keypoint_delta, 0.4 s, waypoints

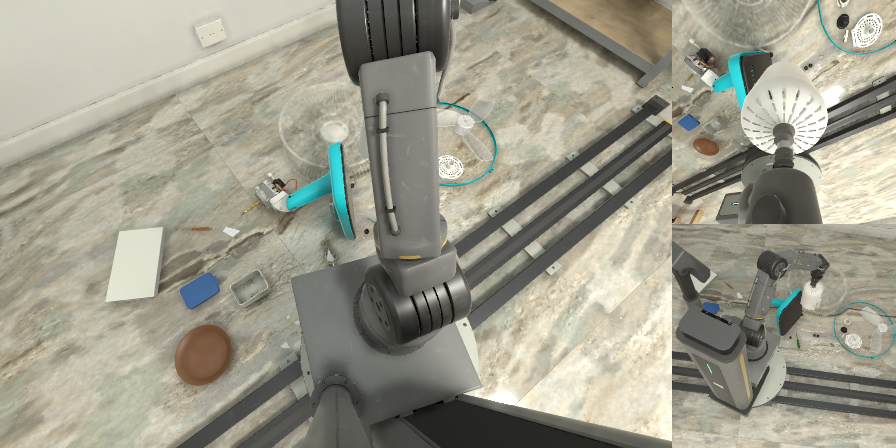R 122 565 587, 0 100 0, 96 0 27, 0. Base. Camera 1057, 0 91 42, 100 0 0

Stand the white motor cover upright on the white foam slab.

R500499500 B459622516
